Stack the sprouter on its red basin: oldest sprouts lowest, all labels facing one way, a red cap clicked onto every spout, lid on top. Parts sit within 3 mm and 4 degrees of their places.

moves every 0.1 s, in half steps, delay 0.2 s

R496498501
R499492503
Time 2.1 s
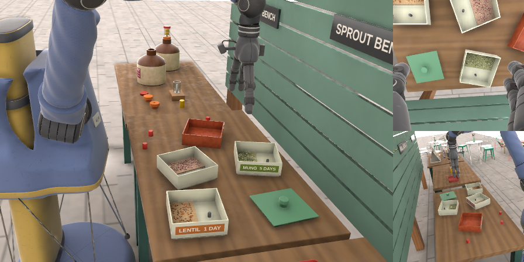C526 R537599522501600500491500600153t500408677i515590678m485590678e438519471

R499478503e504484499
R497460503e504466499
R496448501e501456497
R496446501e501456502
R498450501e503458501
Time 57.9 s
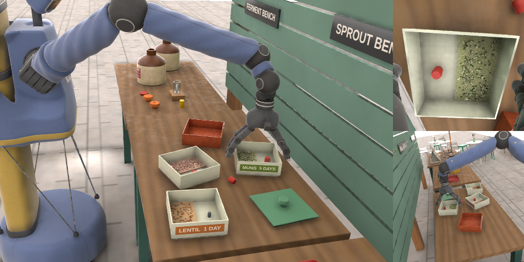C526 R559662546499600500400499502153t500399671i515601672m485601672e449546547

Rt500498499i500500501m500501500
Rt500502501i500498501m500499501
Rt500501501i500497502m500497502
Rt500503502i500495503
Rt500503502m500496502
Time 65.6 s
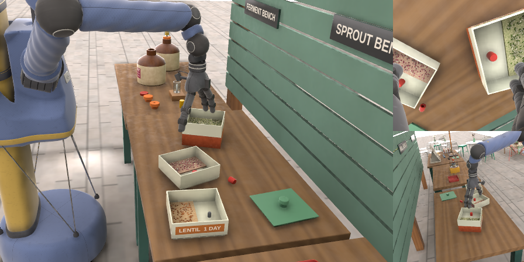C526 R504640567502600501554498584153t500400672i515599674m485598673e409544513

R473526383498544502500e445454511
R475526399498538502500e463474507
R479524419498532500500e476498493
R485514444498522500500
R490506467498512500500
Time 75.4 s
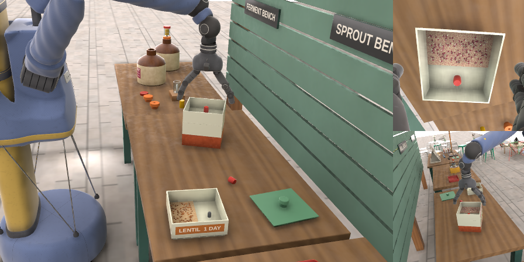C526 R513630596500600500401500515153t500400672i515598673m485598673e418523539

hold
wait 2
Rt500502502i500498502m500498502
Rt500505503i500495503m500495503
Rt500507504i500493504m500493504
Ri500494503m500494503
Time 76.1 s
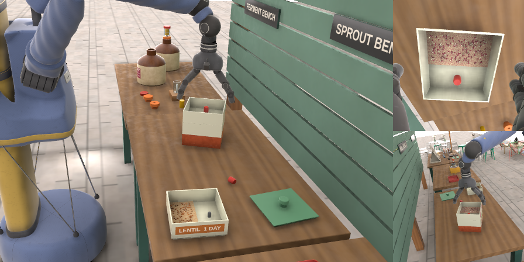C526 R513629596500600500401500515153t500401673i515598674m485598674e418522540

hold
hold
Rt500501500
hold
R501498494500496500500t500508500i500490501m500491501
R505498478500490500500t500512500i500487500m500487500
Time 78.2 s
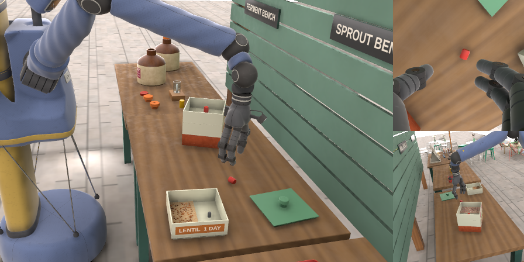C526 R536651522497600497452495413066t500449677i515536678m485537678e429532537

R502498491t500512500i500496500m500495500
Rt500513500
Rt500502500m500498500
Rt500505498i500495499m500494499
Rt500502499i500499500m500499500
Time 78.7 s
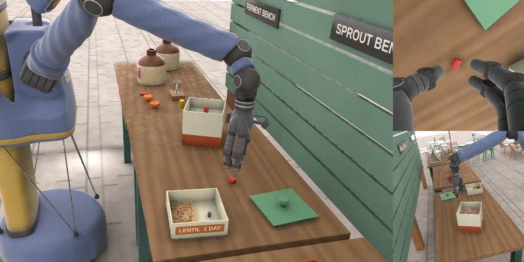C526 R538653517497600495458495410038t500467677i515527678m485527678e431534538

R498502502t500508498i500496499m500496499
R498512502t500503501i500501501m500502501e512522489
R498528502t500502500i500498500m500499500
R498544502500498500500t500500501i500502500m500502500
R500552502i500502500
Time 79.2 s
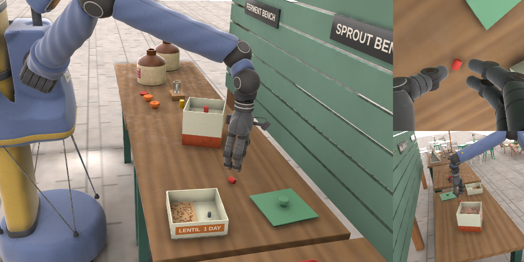C526 R538655518498600495457495410031t500472676i515525678m485525678e431535537

R498552502m500502500
R498540502500500498500
R497528503
R496514501
R496504501
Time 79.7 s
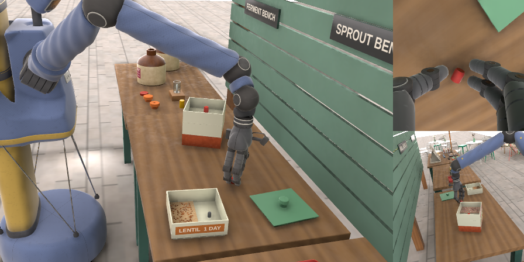C526 R539668518498600495458494409032t500472676i515526678m485526678e434541534

hold
hold
Rt500507500m500496501
Rt500505502
Rm500496501
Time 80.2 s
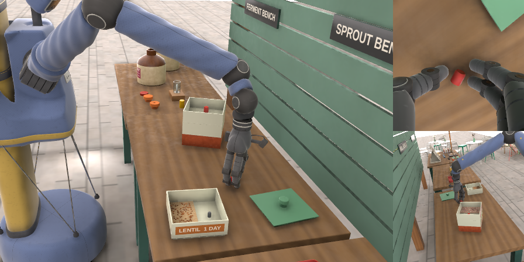C526 R538669518498600495458495409032t500472676i515526678m485526678e434542533

Rm500495500
Rm500494500
Rm500494500
Rm500494499
Rm500494499
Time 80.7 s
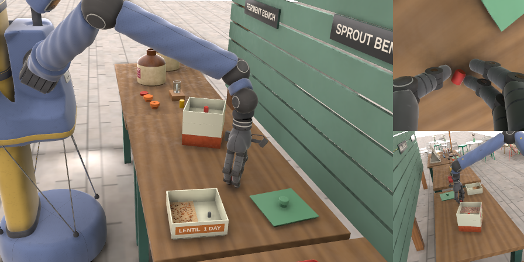C526 R538669518498600496458495409024t500477678i515526678m485519679e434542533

hold
Rm500498500
hold
hold
hold
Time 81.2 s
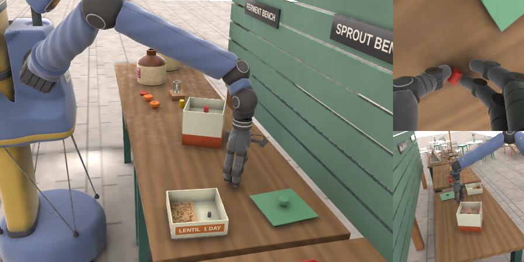C526 R538669518498600496458495409021t500477678i515526678m485513678e434542533

R498498500502500500500
R498498500504500499500
hold
R496496501m500498499
hold
Rt500501500
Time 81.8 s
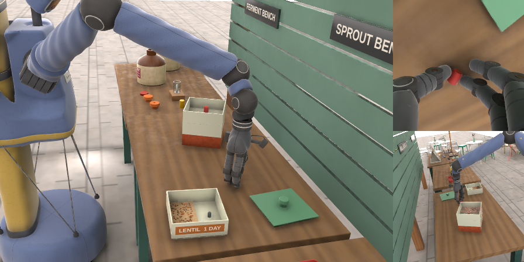C526 R538669518499600498458497409021t500477678i515526678m485513678e433542532

Rt500502501m500498499
Rt500503501
Rm500498500
R498498500
Rm500491497
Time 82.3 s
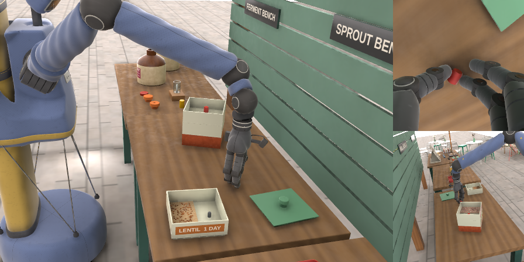C526 R538668518499600497458497409020t500477679i515526678m485512678e433542532

Rm500490496
Rm500490496
Rm500490496
hold
hold
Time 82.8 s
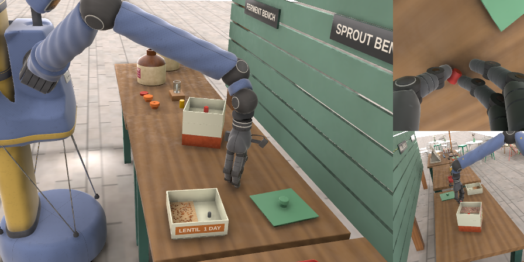C526 R538668518499600498458497409018t500478680i515526678m485509677e433542532

Rm500491496
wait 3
R498496502
R498492502
R498488502
R497482503m500498498
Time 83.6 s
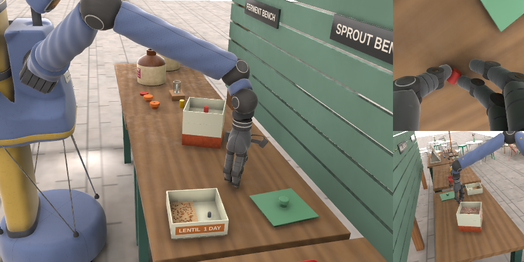C526 R538668518499600498458497409018t500477680i515526678m485508677e433542532

R497476503
R496472501
R498472500m500496497
R498476500m500494497
R498484502m500492496
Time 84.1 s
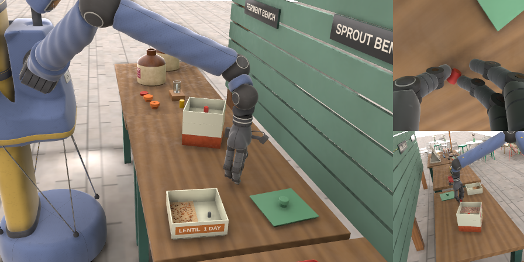C526 R538664518499600497458497409019t500477680i515526678m485509676e432540533

hold
hold
hold
R495496503491498488500
R493496506480496474500
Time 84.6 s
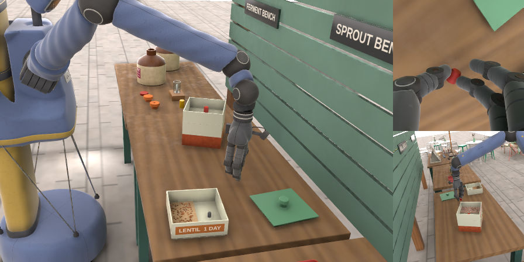C526 R538662518499600497458497409018t500476680i515526678m485507675e431539534

R488494509469496462500e432478462
R488494511463494455500e434476470
R489496513460494450500
R491500512460494450500
R490506509460494452500
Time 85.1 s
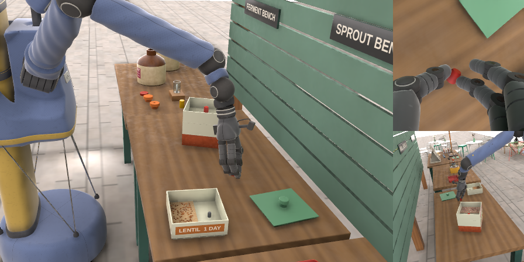C526 R537661518527593475460487409018t500476680i515526678m485507675e418533527

R492510508464494459500
R494512508474496469500
R495514503483498481500
R496512501
R496508501
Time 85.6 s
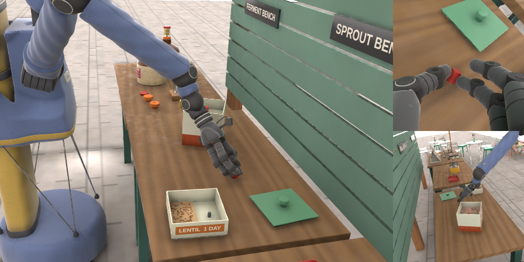C526 R537664520557568453457475413018t500476680i515526678m485507675e414531526

R496504501
R496502501
R495500505
R494500508
R494500508
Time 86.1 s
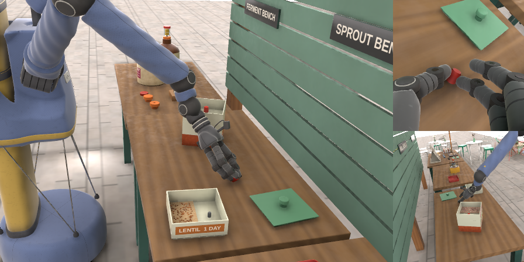C526 R536666519558566452457475414018t500476680i515526678m485507675e415532526

R493500506
R493500506
R495500505
R495502505
R495502505
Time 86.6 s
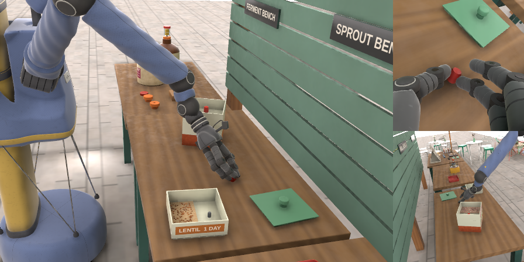C526 R535667521558566452457475414018t500476680i515526678m485507675e416532526

R493502506m500499501
R495498505m500498501
Rm500497501
Rm500495499
Rm500493497
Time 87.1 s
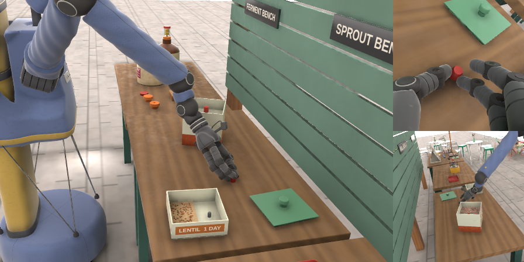C526 R534668522558566452457475414017t500478680i515526678m485508676e416533527

hold
Rt500495498m500505499
Rm500505499
Rt500495498
Rt500494499m500506501
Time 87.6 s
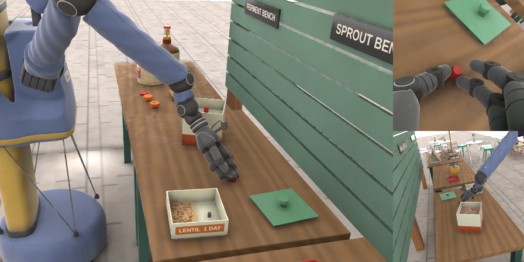C526 R534668522558566452457475414020t500475679i515526678m485508676e416533527

Rt500493499m500507501
Rt500493499m500507501
Rt500493499m500507501
Rt500492499m500507501
Rt500492500m500507501
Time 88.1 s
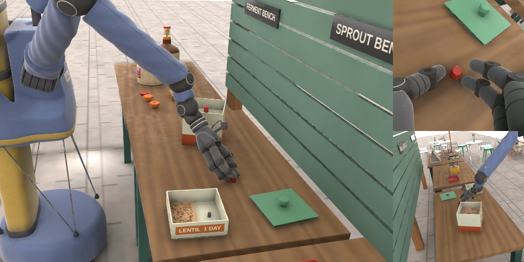C526 R534668522558566452457475414033t500466677i515526678m485518677e416532527

Rt500494501m500507501
Rt500498502m500507501
Rt500502502
Rt500504502
R498492500t500505502m500502500e496514482
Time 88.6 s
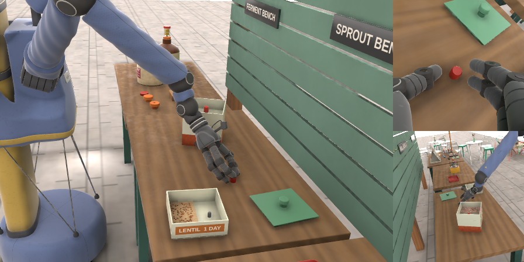C526 R534667522558566452457475413043t500462677i515526678m485528678e416532527

R495478503t500507501e482524465
R495460505505510505500t500503499e490512482
R497450507513530513500t500500498e522492524
R505448505521552522500t500497498e553504533
R511458504531570528500e577520542
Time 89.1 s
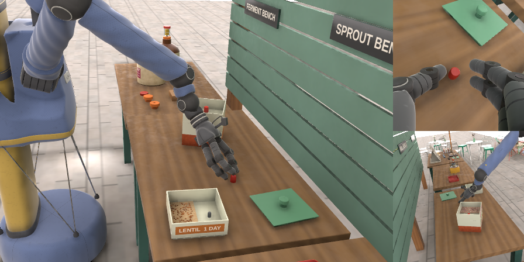C526 R534663522554569451453476415038t500469678i515527678m485530678e413534523

R512470497542580529500
R513472495547582524500
R513470493549582517500e572530537
R510472491550584511500e560532527
R511474493546576506500e545530516
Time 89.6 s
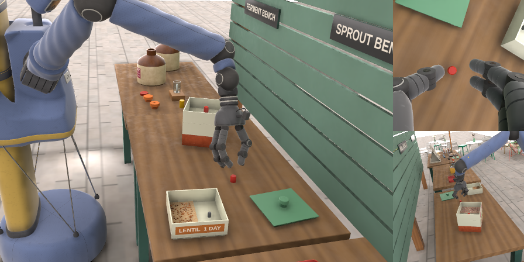C526 R535655522507591460414485452041t500466677i515527678m485530678e428537533

R508480492539564501500e524528499
R507482494530548497500e511526485
R503488495520532497500e505522485
R502492498512518497500e505512493
R500494502
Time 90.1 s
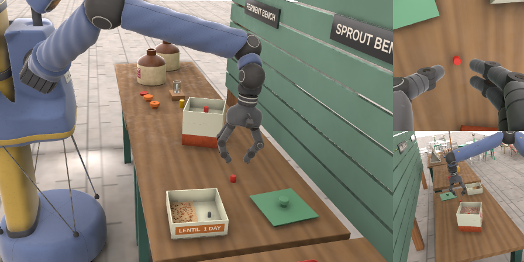C526 R538650521492600497400492502041t500466677i515527678m485530678e435542534

hold
hold
hold
hold
R496514501t500503500i500498500m500496500
R496536501t500505500m500495500
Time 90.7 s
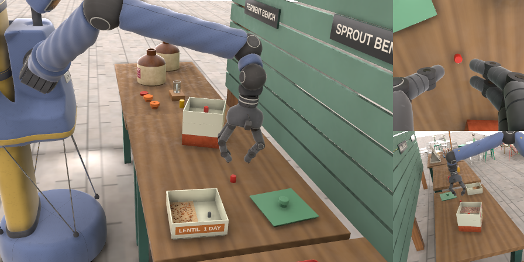C526 R538650521492600500401492507041t500466677i515527678m485530678e434542533

R496564499t500505500i500498500m500495500
R498576498t500505500m500496500
R498566500t500501500m500499500
R498538502t500504499i500496499m500496499
R497514503t500503500i500499500m500499500
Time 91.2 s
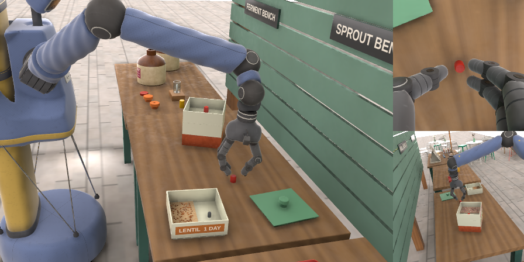C526 R538664521492600500401492507031t500472677i515525678m485525678e436548530

Rt500505499i500497499m500496499
Rt500501500i500501500m500501500
hold
Rt500503501i500498501m500497501
R498496502i500497501
Rt500504500i500496500m500495500
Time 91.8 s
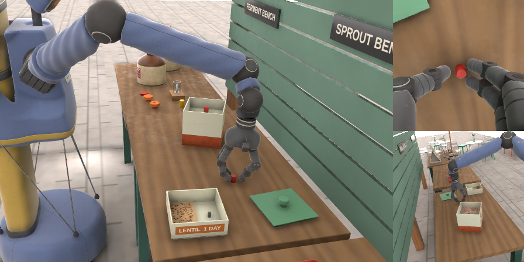C526 R538668521492600500401492507025t500475676i515523677m485523678e436550528

Rt500505500i500495500m500494500
Rt500505500i500495500m500494500
Rt500505500i500495500m500494500
Rt500505500i500495500m500494500
Rt500501500i500499500m500499500
